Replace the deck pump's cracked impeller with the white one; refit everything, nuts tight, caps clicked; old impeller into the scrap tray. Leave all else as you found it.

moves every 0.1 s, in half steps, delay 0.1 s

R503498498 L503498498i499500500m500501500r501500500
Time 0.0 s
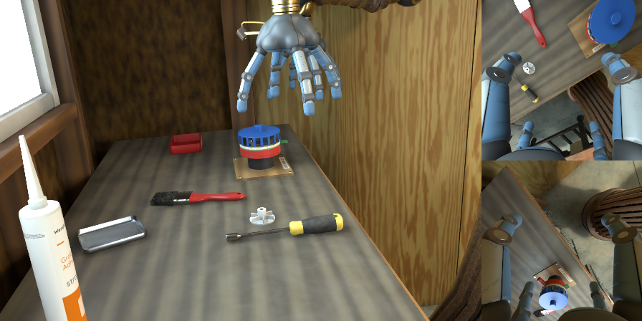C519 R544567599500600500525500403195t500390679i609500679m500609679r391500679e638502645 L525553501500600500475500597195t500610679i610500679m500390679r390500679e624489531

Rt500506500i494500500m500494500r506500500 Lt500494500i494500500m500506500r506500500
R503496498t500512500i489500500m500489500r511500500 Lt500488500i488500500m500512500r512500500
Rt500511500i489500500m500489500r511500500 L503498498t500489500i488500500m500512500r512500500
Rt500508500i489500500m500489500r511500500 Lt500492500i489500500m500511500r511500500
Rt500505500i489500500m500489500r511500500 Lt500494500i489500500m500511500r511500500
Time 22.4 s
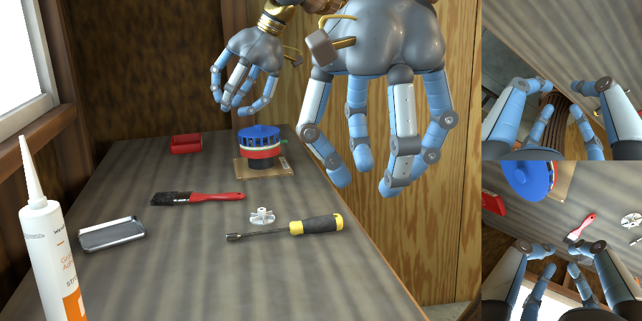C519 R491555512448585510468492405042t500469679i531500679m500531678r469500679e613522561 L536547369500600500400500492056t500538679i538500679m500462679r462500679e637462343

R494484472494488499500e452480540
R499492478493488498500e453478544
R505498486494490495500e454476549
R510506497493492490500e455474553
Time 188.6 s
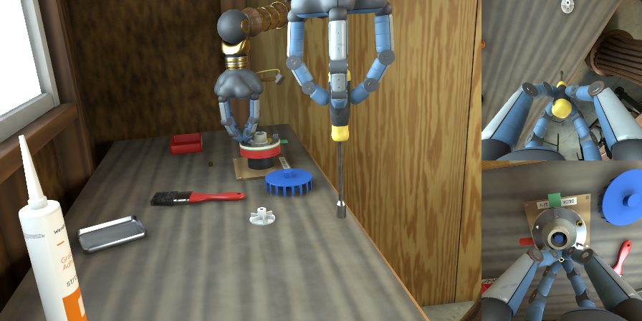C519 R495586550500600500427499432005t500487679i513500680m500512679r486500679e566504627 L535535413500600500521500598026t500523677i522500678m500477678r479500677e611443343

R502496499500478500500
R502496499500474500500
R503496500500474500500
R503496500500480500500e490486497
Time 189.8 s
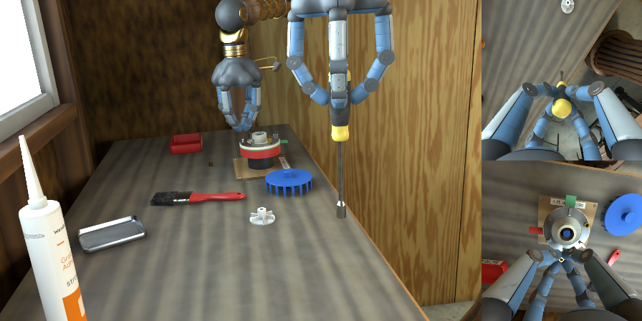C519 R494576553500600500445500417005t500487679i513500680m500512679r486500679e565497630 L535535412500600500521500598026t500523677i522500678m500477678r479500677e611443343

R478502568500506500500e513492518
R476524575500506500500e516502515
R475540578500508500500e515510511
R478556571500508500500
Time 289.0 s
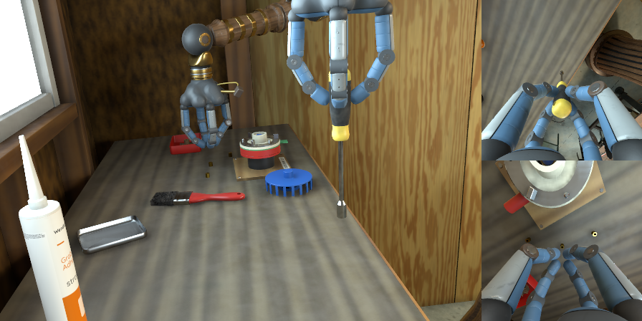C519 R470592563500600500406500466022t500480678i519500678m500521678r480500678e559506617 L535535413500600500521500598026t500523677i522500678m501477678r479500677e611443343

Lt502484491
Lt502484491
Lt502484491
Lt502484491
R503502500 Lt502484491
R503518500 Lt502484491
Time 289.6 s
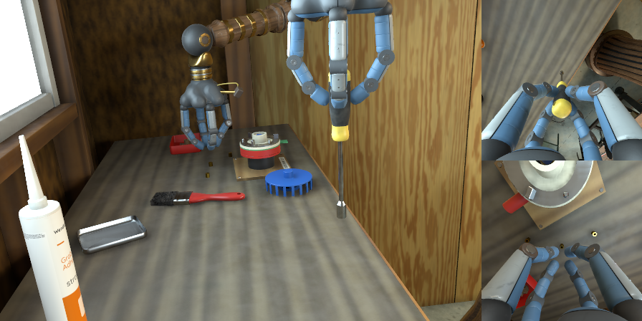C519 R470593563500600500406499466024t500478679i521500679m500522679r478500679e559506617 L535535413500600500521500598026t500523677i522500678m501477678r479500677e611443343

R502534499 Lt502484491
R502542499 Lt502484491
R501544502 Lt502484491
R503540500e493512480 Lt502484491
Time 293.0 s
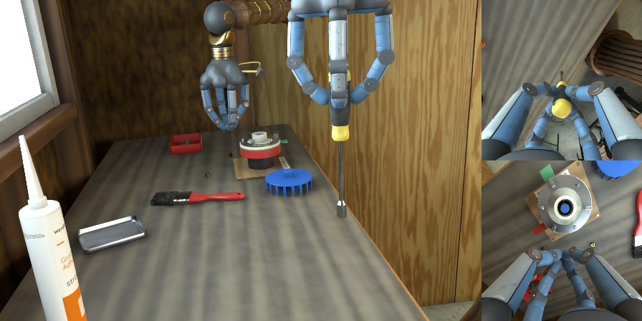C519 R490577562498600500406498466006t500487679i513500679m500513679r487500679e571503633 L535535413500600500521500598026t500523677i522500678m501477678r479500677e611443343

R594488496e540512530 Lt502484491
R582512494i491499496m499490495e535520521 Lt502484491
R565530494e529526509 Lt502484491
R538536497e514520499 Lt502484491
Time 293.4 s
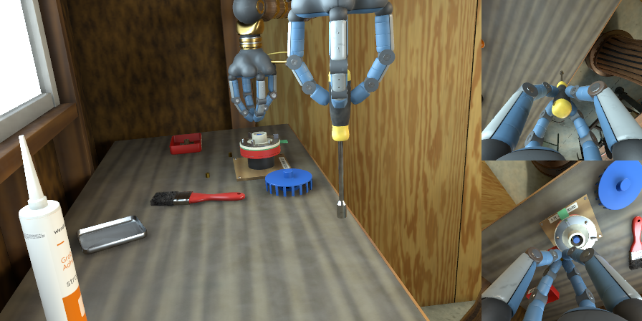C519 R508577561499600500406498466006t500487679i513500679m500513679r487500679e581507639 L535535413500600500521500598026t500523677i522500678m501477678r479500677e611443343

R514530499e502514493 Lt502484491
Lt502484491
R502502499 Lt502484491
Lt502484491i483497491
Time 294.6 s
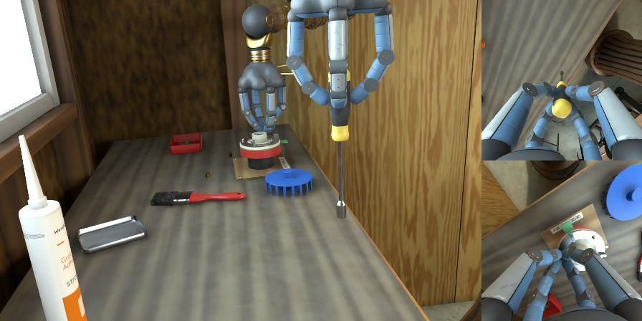C519 R511584561500600500406500466006t500487679i513500679m500513679r487499679e582510638 L535535413500600500521500598026t500523677i522500678m501477678r479500677e611443343

R504500499 Lt502484491
R504500502 Lt502484491
Lt502484491
R501500502 Lt502484491
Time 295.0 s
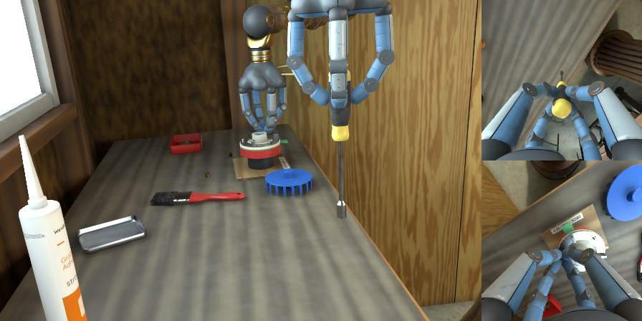C519 R511584561500600500406499466006t500487679i513500679m500513679r487500679e582510638 L535535413500600500521500598026t500523677i522500678m501477678r479500677e611443343

R502504499 Lt502484491
R503506498 Lt502484491
Lt502484491
Lt502484491
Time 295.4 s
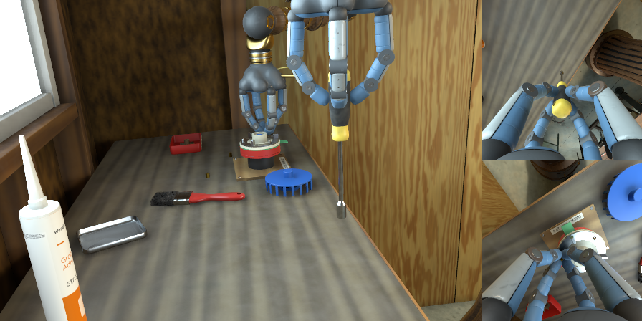C519 R511585561500600500406499466006t500487679i513500679m500513679r487500679e582510638 L535535413500600500521500598026t500523677i522500678m501477678r479500677e611443343

Lt502484491
Lt502484491
Rt500504498i494499497m500493496r506500497 Lt502484491
Rt500501499i499500499m500498499r501500499 Lt502484491
Rt500499500i501500500m500501500r499500500 Lt502484491
Rt500499500i502500500m500501500r499500500 Lt502484491
Rt500498500i502500500m500502500r498500500 Lt502484491
Rt500497500i503500500m500502500r498500500 Lt502484491
Rt500495500i506500500m500506499r495500499 Lt502484491r514501493
Lt502484491
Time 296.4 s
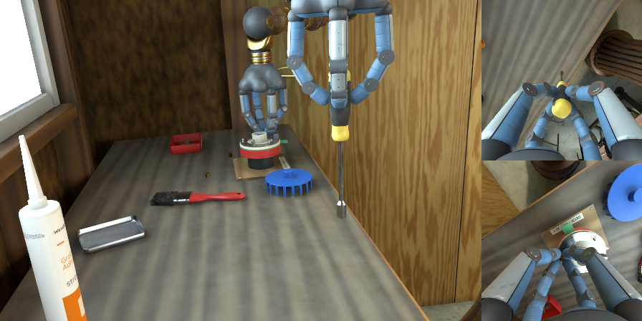C519 R511585561500600500406500466013t500483679i516500679m500516680r484500679e582510638 L535535413500600500521500598026t500523677i522500678m501477678r479500677e611443343

Lt502484491
Rm500502500 Lt502484491
Lt502484491
Lt502484491
Lt502484491
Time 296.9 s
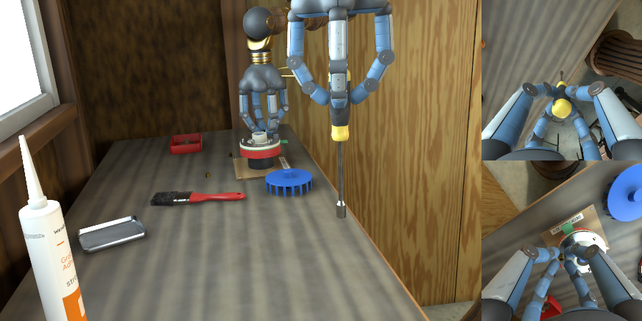C519 R511585561500600500406500466021t500480679i521500679m500521679r480500678e582510638 L535535413500600500521500598026t500523677i522500678m500477678r479500678e611443343

Lt502484491
Lt502484491
R503494500 Lt502484491
R503476500 Lt502484491
R498460504500498500500t500498500i501500500m500501500r498500500 Lt502484491
R483454515500492500500 Lt502484491
R467462526500484500500 Lt502484491
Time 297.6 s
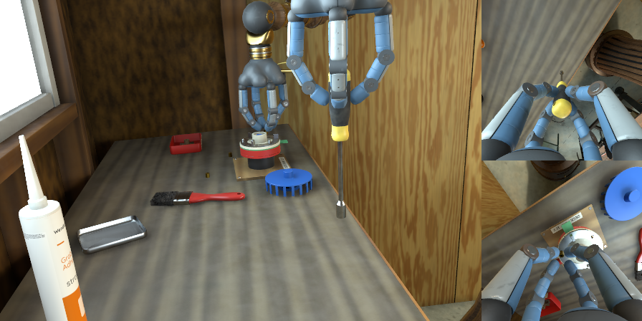C519 R510579561500600500407499464022t500479679i521500679m500521679r479500678e581507639 L535535413500600500521500598026t500523677i522500678m500477678r479500678e611443343

R448482538500476500500 Lt502484491
R440504547500468500500e474468494 Lt502484491
R435518550501466502500 Lt502484491
R437530549501464502500 Lt502484491
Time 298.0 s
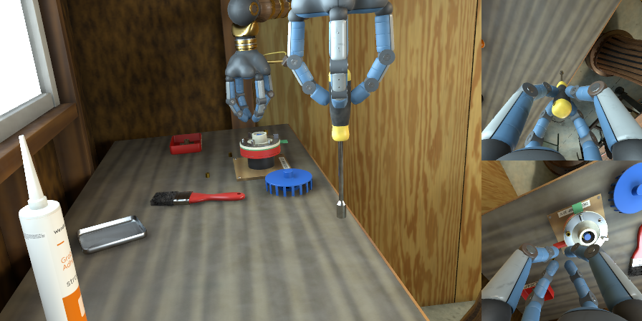C519 R498577570500600499416500446024t500478679i521500679m500522679r478500678e577501639 L535535413500600500521500598026t500523677i522500678m500477678r479500678e611443343

R438544548501464502500 Lt502484491
R447554543500466503500 Lt502484491
R465556530500476503500 Lt502484491
R482546516501486502500e486512481 Lt502484491
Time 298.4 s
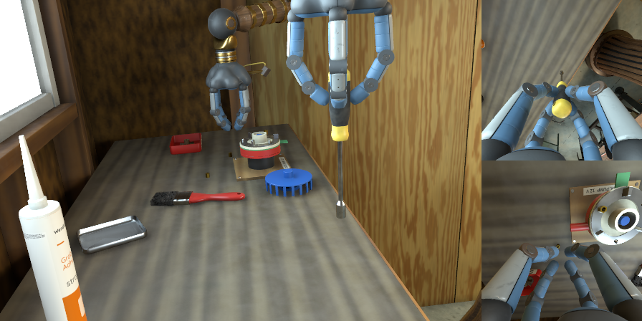C519 R485588580500600499432500426024t500478679i521500679m500522679r478500678e573502635 L534535413500600500521500598026t500523677i522500678m500477678r479500678e611443343

R496524505501494502500e489504488 Lt502484491
R503504500 Lt502484491
Lt502484490
Lt502484490r515501492
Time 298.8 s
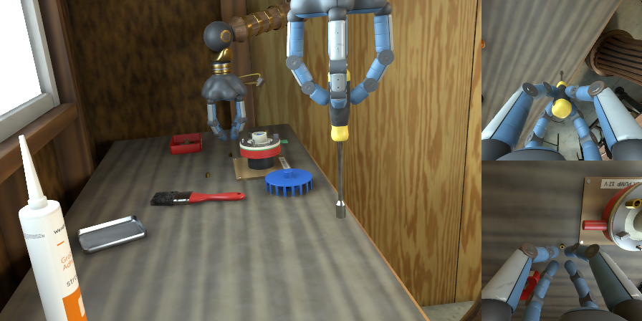C519 R484593582500600499436500424024t500478679i521500679m500522679r478500678e573502635 L535535413500600500521500598026t500523677i522500678m500477678r479500678e611443343

Lt502484491
Lt502484491i483498491
Lt502484491
Lt502484491
Lt502484491
Lt502484491m501524486
R502504499 Lt502484491
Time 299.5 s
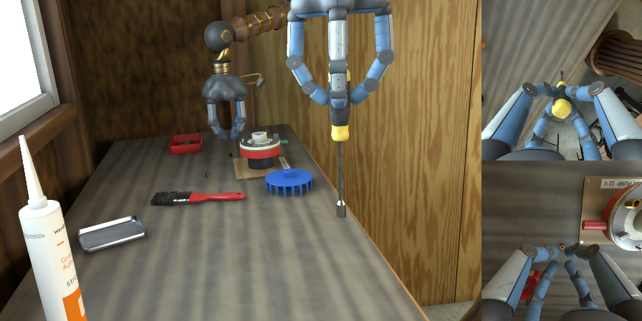C519 R484592582500600499435500424024t500478679i521500679m500522679r478500678e573502635 L535535413500600500521500598026t500523677i522500678m500477678r479500677e611443343

R502518499 Lt502484491
R503534498 Lt502484491
R503542498 Lt502484491
R503544498 Lt502484491
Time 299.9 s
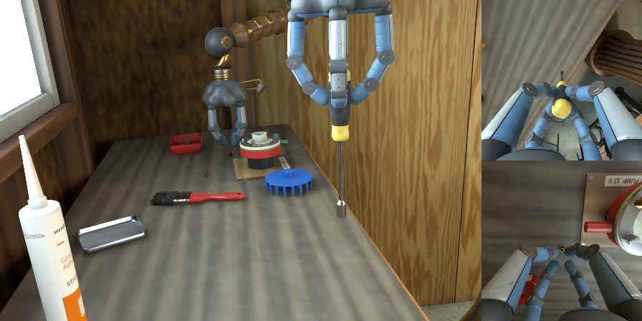C519 R484599581500600499435500424024t500478679i521500679m500522679r478500678e573506633 L535535413500600500521500598026t500523677i522500678m500477678r479500677e611443343

R502538499 Lt502484491
R503530500 Lt502484491
R503514500 Lt502484491
R503502500 Lt502484491
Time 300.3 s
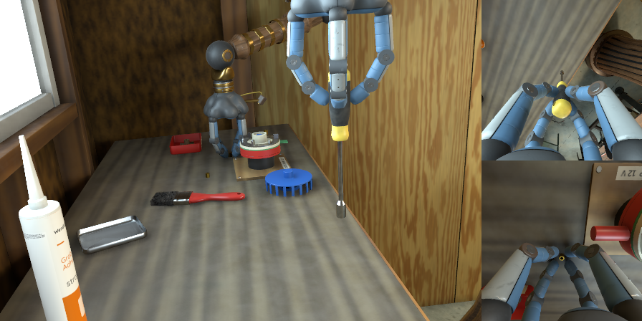C519 R484606581500600499435500424024t500478679i521500679m500522679r478500678e573509631 L535535413500600500521500598026t500523677i522500678m500477678r479500677e611443343

Lt502484491
Rt500504500i496500500m500496500r503500500 Lt502484491
Rt500505500i494500500m500495500r504500500 Lt502484491
Rt500505500m500495500r504500500 Lt502484491
Rt500505500i494500500m500495500r505500500 Lt502484491
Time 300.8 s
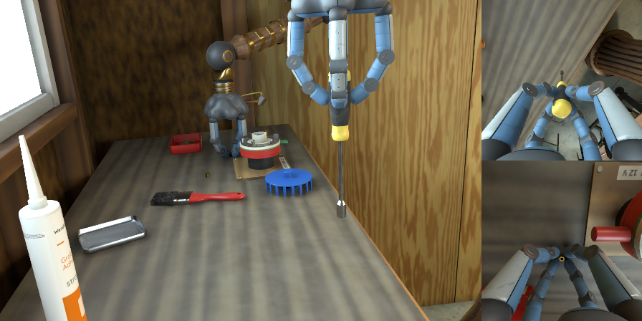C519 R484606581500600499435500424016t500482679i517500679m500518679r481500679e573510631 L535535413500600500521500598026t500523677i522500678m500477678r479500677e611443343

Rt500505500i494500500m500495500r505500500 Lt502484491
Rt500505500i494500500m500495500r505500500 Lt502484491
Rt500505500i494500500m500494500r505500500 Lt502484491
Rt500502498i496500497m500496498r503500498 Lt502484491
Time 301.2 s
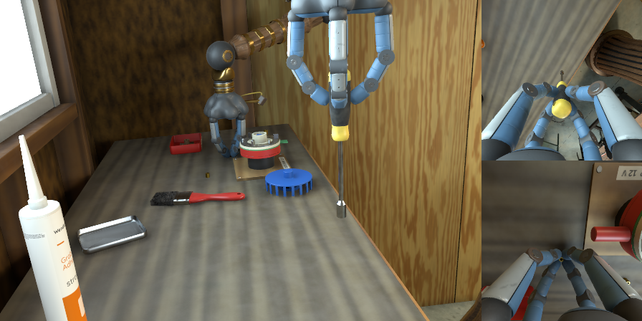C519 R484606581500600499435500424007t500487680i513500680m500514680r484500680e573509631 L535535413500600500521500598026t500523677i522500678m500477678r479500677e611443343

Rt500505496i491500494m500492494r508500495 Lt502484491
Rt500506495i489500492m500490493r510501493 Lt502484491
Ri490500494 Lt502484491
Rm500492495r509501495 Lt502484491
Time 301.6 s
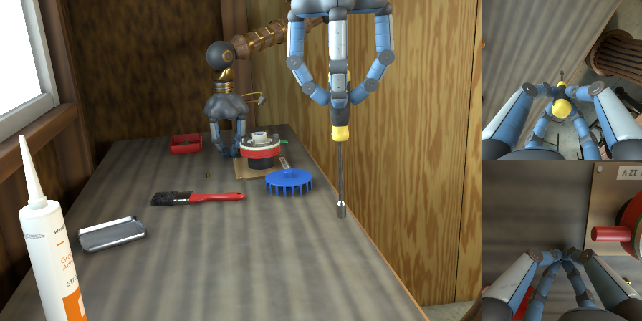C519 R484606581500600499435500424005t500488678i512500679m500513679r485499679e573510631 L535535413500600500521500598026t500523677i522500678m500477678r479500677e611443343

Lt502484491
Lt502484491
Lt502484491
R502494499 Lt502484491
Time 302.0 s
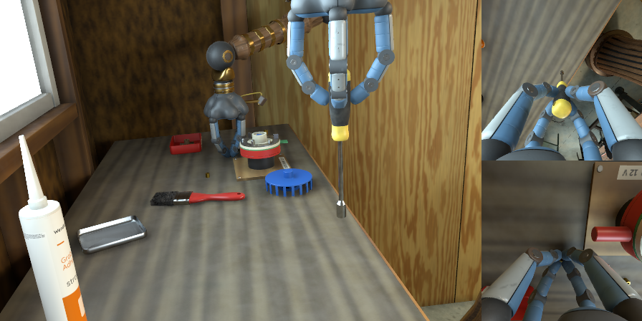C519 R484606581500600499435500424006t500488678i512500679m500513678r485500678e573510631 L535535413500600500521500598026t500523677i522500678m500477678r479500677e611443343

R502484499e492488499 Lt502484491
R503470498e490480503 Lt502484491
R505452496 Lt502484491
R508436487 Lt502484491
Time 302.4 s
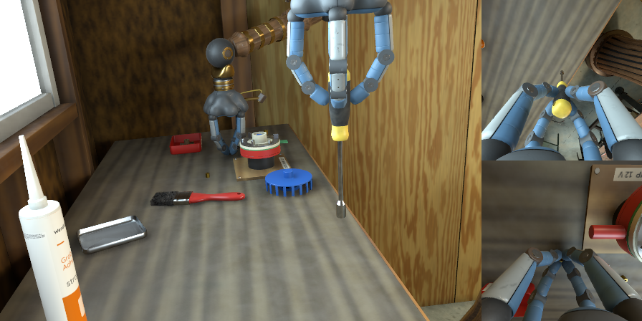C519 R484602581500600500435499424006t500488678i512500679m500513678r485500678e573506633 L535535413500600500521500598026t500523677i522500678m500477678r479500677e611443343

R513424473 Lt502484491
R517420455 Lt502484491
R523424441e478472494 Lt502485491
R527434428e473474487 Lt502485491
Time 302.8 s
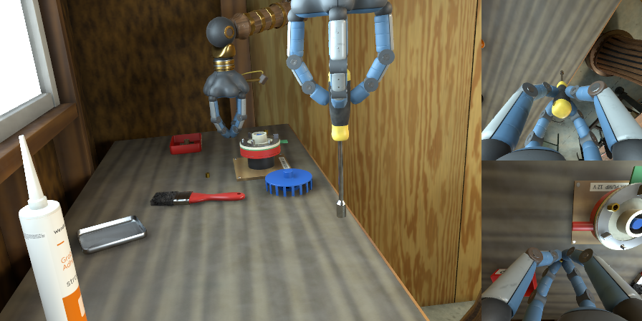C519 R486586574499600499435499424006t500488678i512500679m500513678r485500678e571500635 L535535413500600500521500598026t500523677i522500678m500477678r479500677e611443343

R533448419e470482480 Lt502484491
R535466415e470494472 Lt502484491
R531494420e474510467 Lt502485491
R526518434e478520467 Lt502485491
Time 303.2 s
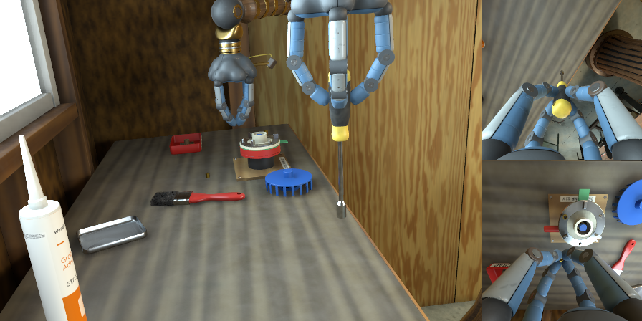C519 R492576559499600500435499424006t500488678i512500679m500513678r485500678e567498632 L535535413500600500521500598026t500523677i522500678m500477678r479500677e611443343

R516528464 Lt502485491
R507526490 Lt502485491
R503516500 Lt502485491
R503504500 Lt502485491
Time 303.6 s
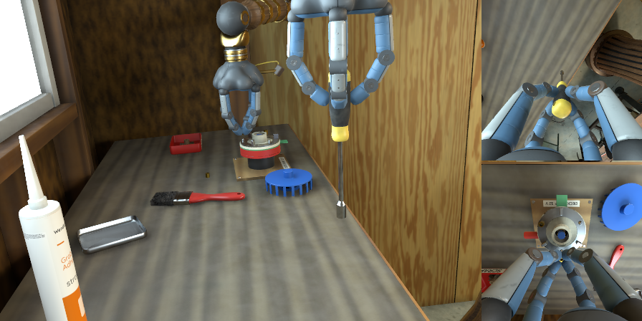C519 R495582549500600500435500424006t500488678i512500679m500513678r485500678e565502627 L535535412500600500521500598026t500523677i522500678m500477678r479500677e611443343

Lt502485491
Lt502485491
Lt502485491
R503504500 Lt502485491
R501508502 Lt502485491
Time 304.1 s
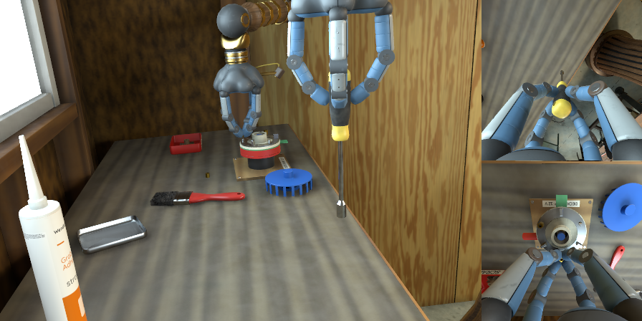C519 R495582549500600500435500424006t500488678i512500679m500513678r485500678e565502627 L535535412500600500521500598026t500523677i522500678m500477678r479500677e611443343

R500506500 Lt502485491
R502502499 Lt502485491m501524485
Lt502485491
R504500499 Lt502485491
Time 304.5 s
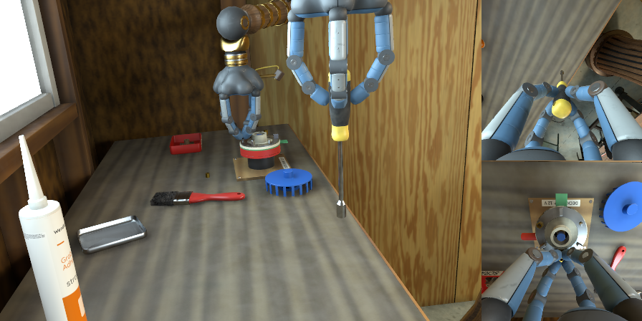C519 R495584549500600499435500424006t500488678i512500679m500513678r485500678e565503627 L535535413500600500521500598026t500523677i522500678m500477678r479500677e611443343

Lt502485491
R504500502 Lt502485491
R502498503 Lt502485491
R501500502 Lt502485491
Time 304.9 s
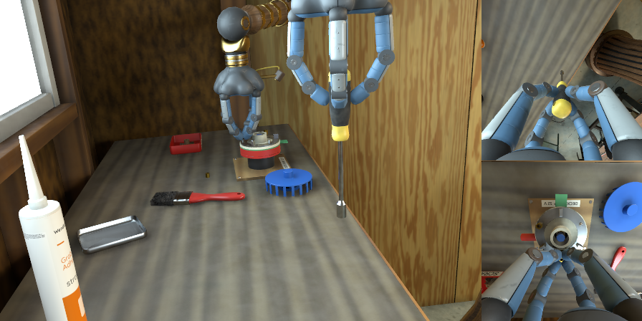C519 R495584550500600499435500424006t500488678i512500679m500513678r485500678e566503627 L535535413500600500521500598026t500523677i522500678m500477678r479500677e611443343

R501504502 Lt502485491
R502506499 Lt502485491
R502504499 Lt502485491
Rt500505498i490501495r509500495 Lt502485491
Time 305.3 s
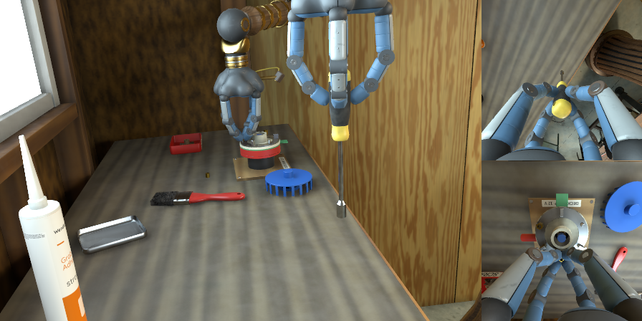C519 R495585550500600499435500424006t500488678i512500679m500513678r485500678e566503627 L535535413500600500521500598026t500523677i522500678m500477678r479500677e611443343

Lt502485491
Lt502485491
Rt500504498i493501496m500494497r507500496 Lt502485491
Rt500501499i498500499m500498499r502500499 Lt502485491
Rt500499500i501500500m500501500r499500500 Lt502485491
Rt500499500i501500500m500502500r499500500 Lt502485491
Rt500498500i502500500m500502500r498500500 Lt502485491
Rt500498500i502500500m500503500r497500500 Lt501485491
Rt500494499i507500499m500505500r495500500 Lt501485491
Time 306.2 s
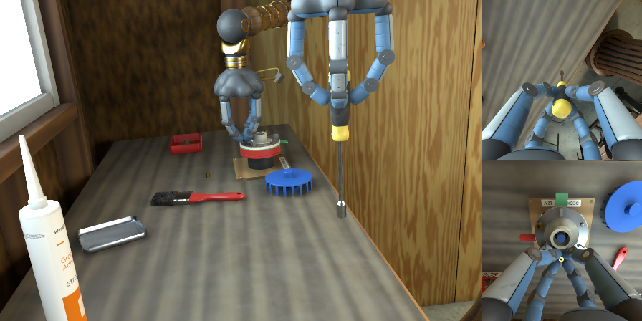C519 R495585549500600499435500424010t500485679i514499680m500515678r483499679e566504627 L535535413500600500521500598026t500523677i522500678m500477678r479500677e611443343

Rr496501500 Lt501485491
Rt500497500i505500500r498501501 Lt501485492
Rr500501500 Lt501485492
Lt501485491
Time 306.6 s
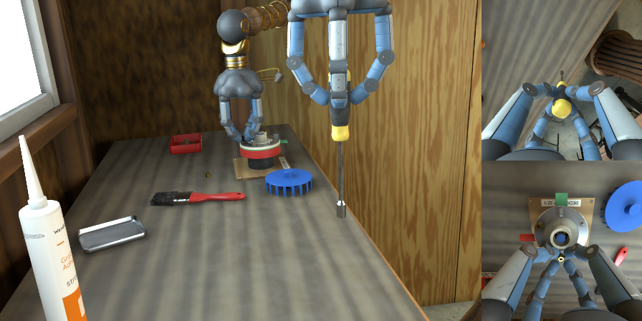C519 R495585549500600499435500424020t500480679i520499679m500519678r479500679e566504627 L535535413500600500521500598026t500523677i522500678m500477678r479500677e611443343

Rm500501501 Lt501485491
Lt501485491
Lt501485492
Lt501485492
R503494500 Lt501485492
R503478500 Lt501485491
R499460498500496500500t500498500i501501500m500501500r498500501 Lt501485491
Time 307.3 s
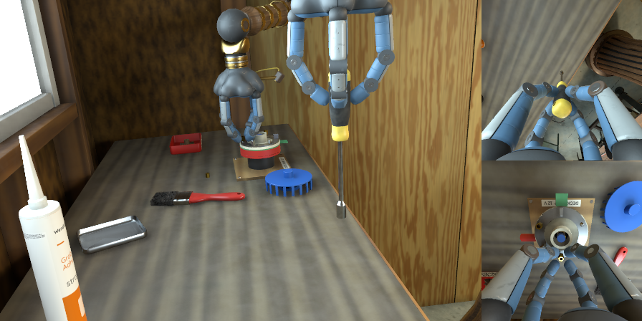C519 R495583550500600500435500424021t500480679i521499679m500520679r480500678e566503627 L535535413500600500521500598026t500523677i522500678m500477678r479500677e611443343

R482454493500488500500 Lt501485491
R462464486500480500500r498500500e462468471 Lt501485492
R437492474500468500500e448472449 Lt501485492
R418518469500456500500e440482428 Lt501485492
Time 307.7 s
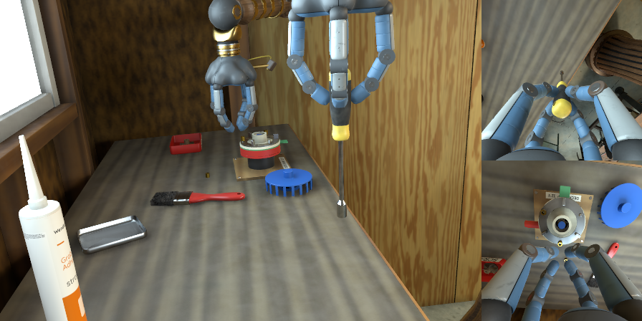C519 R487577547500600499448500414024t500478679i521500679m500521679r478500679e559497622 L535534413500600500521500598026t500523677i522500678m500477678r479500677e611443343

R416544467500452500500 Lt501485492
R426558473500454503500 Lt501485491
R453560483500466503500 Lt501485491
R477550492500478503500 Lt501485492
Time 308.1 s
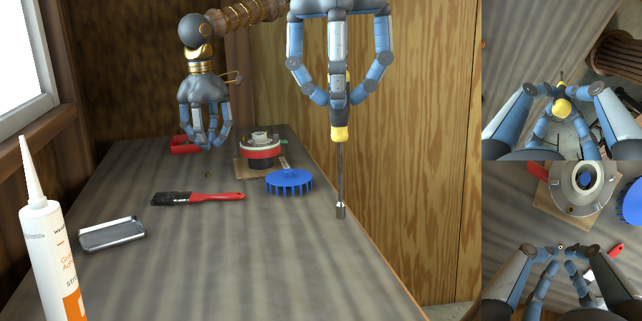C519 R470589540502600499478500402024t500478679i521500679m500521679r478500679e550498607 L534535412500600500521500598026t500523677i522500678m500477678r479500677e611443343

R494528499 Lt501485492
R501508502501498504500 Lt501485492
Lt501485492
R503498500 Lt501485492
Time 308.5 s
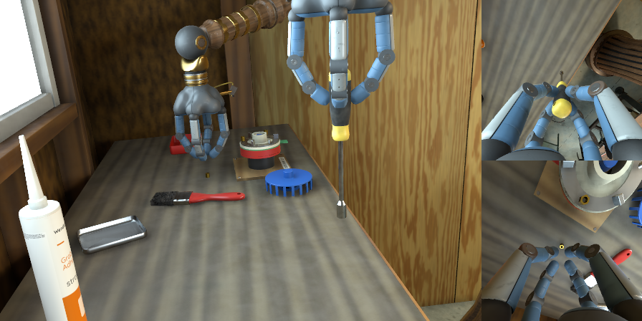C519 R469592540500600500483500402024t500478679i521500679m500521679r478500679e549500605 L535534413500600500521500598026t500523677i522500678m500477678r479500677e611443343

Lt501485492
Lt501485491
Lt501485491
Lt501485492
Lt501485492
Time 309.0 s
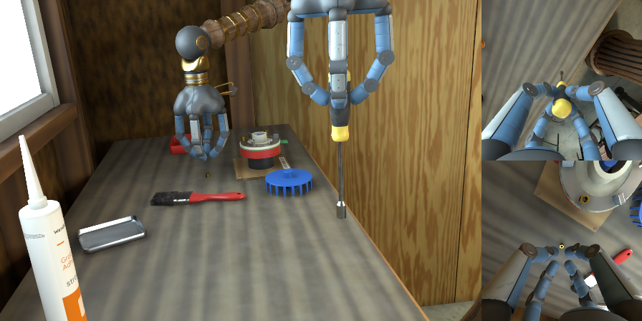C519 R469592540500600500483500402024t500478679i521500679m500521679r478500679e550500605 L535535412500600500521500598026t500523677i522500678m500477678r479500677e611443343

Lt501485492
R503502500 Lt501485492m501524486
R503518500 Lt501485492
R503534500e497512482 Lt501485491
R504542502 Lt501485491
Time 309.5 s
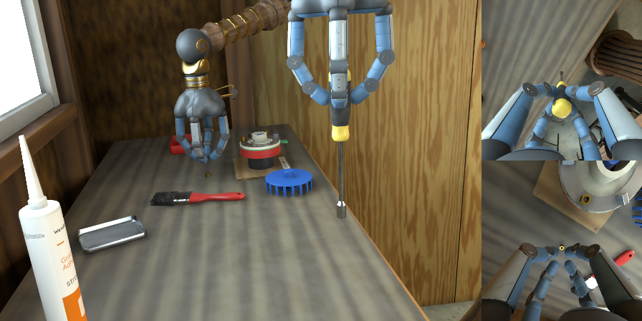C519 R469597540500600500482500402024t500478679i521500679m500521679r478500679e550502604 L535535412500600500521500598026t500523677i522500678m500477678r479500677e611443343

R504542502 Lt501485491
R503540500 Lt501485492
R503532500 Lt501485492
R503516500 Lt501485492
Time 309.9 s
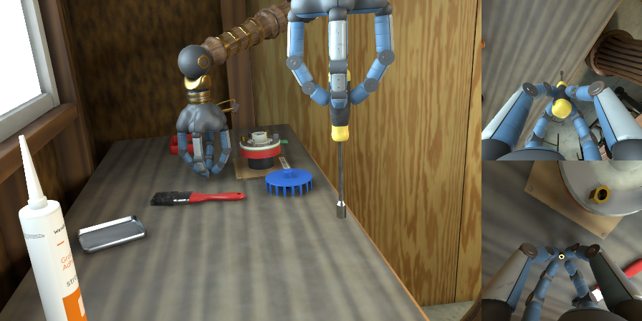C519 R469606540500600500483500402024t500478679i521500679m500521679r478500679e550506602 L535535412500600500521500598026t500523677i522500678m500477678r479500677e611443343

Lt501485492
Rm500501500 Lt501485492
Rt500503500i496500500m500496500r503500500 Lt501485491
Rt500505500i495500500m500495500r505500500 Lt501485491
Rt500505500i495500500m500494500 Lt501485491
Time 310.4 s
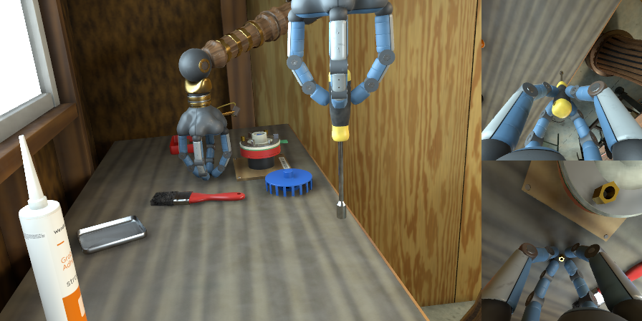C519 R470606540500600500483500402021t500480679i520500679m500520679r479500679e550506601 L535535412500600500521500598026t500523677i522500678m500477678r479500677e611443343

Rt500505500i494500500m500494500r505500500 Lt501485492
Rt500505500i494500500m500494500r505500500 Lt501485492
Rt500505500i494500500m500494500r505500500 Lt501485492
Rt500501500i494500499m500499499r505500500 Lt501485492
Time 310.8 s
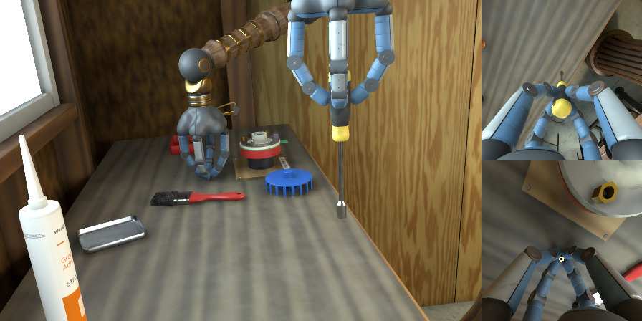C519 R470606540500600500483500402009t500485679i513500680m500514680r485500679e550506601 L535535412500600500521500598026t500523677i522500678m500477678r479500677e611443343

Rt500502499i497500498m500496498r502500499 Lt501485491
Rt500505497i493500496m500492495r506500496 Lt501485491
Rt500508496i490500494m500487494r510500494 Lt501485491
Rt500508496m500488494 Lt501485492
